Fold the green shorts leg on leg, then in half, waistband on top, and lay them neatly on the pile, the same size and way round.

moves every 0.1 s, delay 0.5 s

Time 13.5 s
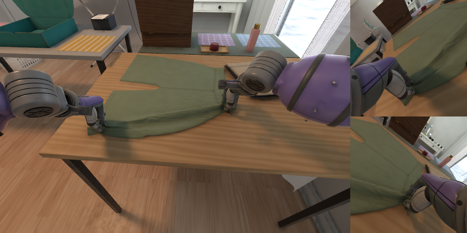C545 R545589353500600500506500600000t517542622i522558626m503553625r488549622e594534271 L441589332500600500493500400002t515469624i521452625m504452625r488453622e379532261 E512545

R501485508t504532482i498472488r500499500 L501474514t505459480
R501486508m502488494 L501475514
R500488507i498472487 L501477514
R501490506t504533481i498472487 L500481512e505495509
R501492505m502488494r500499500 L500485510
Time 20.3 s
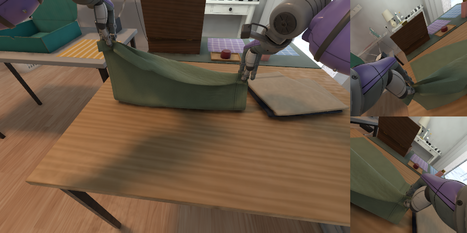C545 R555562358500600500511500599000t517542623i522558627m504553625r488547622e595522271 L452538369500600501489501401002t515468624i522451625m505452626r488453622e404522293 E512545

R505500479500501500500 L504500482 B518503505
R505500479 L505500482500501500500 B518503505
R504500479499501501500 L505500483499501500500e492497493 B518503505
R504500479 L504500483499502500500 B518503505
R504499478500501500500 L504498482 B519504505
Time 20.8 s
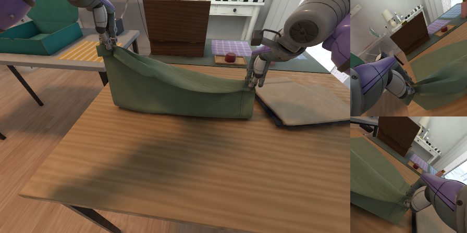C545 R557562347500600500512500599000t517542623i522558627m504553625r488547622e602522264 L455538360500600500488500401002t515468624i522451625m505452626r488453622e401522290 E512545

R504500480 L505500483 B518504505
R504500480500501500500e509496486 L505500483500501499500 B518503505
R504500480499501500500 L504500483 B517503504
R504499479 L504499482500501500500 B518503504
R503500480499501500500 L504500483 B518503505
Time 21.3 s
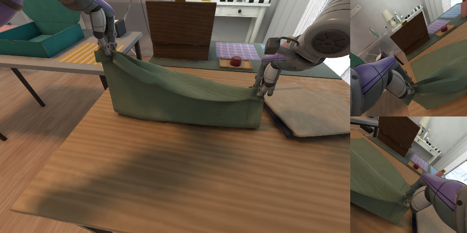C545 R559562336500600500514500599000t517542623i522558627m504553625r488547622e608522257 L457538351500600500485500401002t515468624i522451625m505452626r488453622e397522287 E512545

R503500481 L504500484499501500500 B517503505
R504500481500501500500 L504500485499501500500 B516503504
R503499481 L503499484 B516503504
R503500482500501500500 L503500485500501500500 B516503504
R503501483 L504500485 B516503504
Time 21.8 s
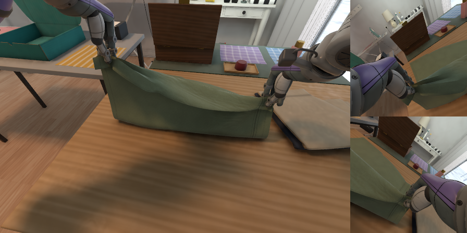C545 R561562326500600500516500599000t517542623i522558627m504553625r488547622e613522250 L459538342500600501484501401002t515468624i522451625m505452626r488453622e395522285 E512545

R503501483 L503500486 B515503504
R503499483499501500500 L503499485500501500500 B514503504
R502500485 L503500487 B513502504
R502499485500501500500 L503500487 B513502504
R503500486 L502499489499501500500 B512502503
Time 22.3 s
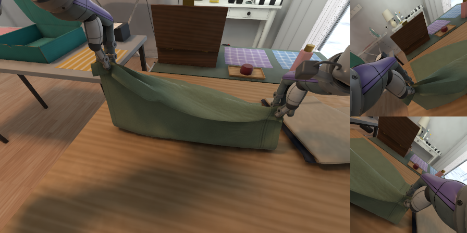C545 R563562317500600500517500598000t517542623i522558627m504553625r488547622e616522243 L461538334500600500483500402002t515468624i522451625m505452626r488453622e393522283 E512545

R503500486 L502499489 B512502503
R501500487 L502500490 B511502503
R501500488 L502500489 B511502503
R502500489499501500500 L502500490500501500500 B510502503
R502500490 L502499491 B509502502
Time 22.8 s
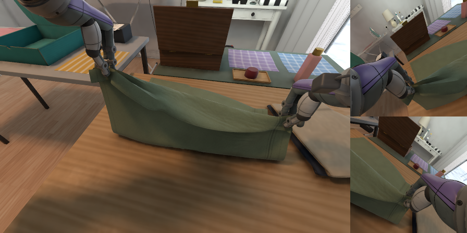C545 R564562309500600500519500598000t517542623i522558627m504553625r488547622e618523237 L463538328500600500481500402002t515468624i522451625m505452626r488453622e392522282 E512545

R501500491 L502500493 B508501502
R501499491 L501500493 B507501502
R502500493 L501500494 B506501502
R501500493 L501499494 B505501501
R500500494 L501499495 B505501501
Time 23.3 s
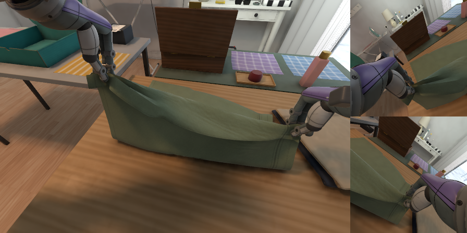C545 R565562303500600500520500598000t517542623i522558627m504553625r488547622e620523232 L464538323500600500480500402002t515468624i522451625m505452626r488453622e392521281 E512545

R501500496500501500500 L501500496500501500500 B504501501
R501500497 B503501501
L500500498 B502500501
R500499498
hold
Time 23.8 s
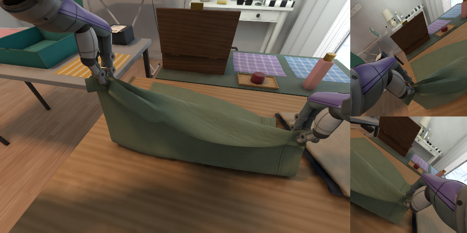C545 R566562299500600499520500598000t517542623i522558627m504553625r488547622e621523229 L464538320500600500480500402002t515468624i522451625m505452626r488453622e392521281 E512545

hold
hold
hold
hold
hold
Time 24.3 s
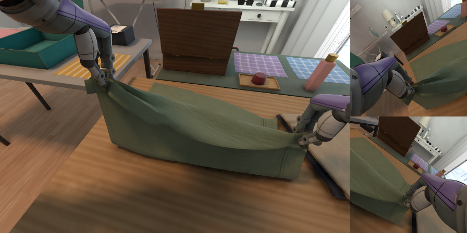C545 R566562298500600499520501598000t517542623i522558627m504553625r488547622e621523228 L465538319500600500479500402002t515468624i522451625m505452626r488453622e391521281 E512545

hold
hold
hold
hold
hold
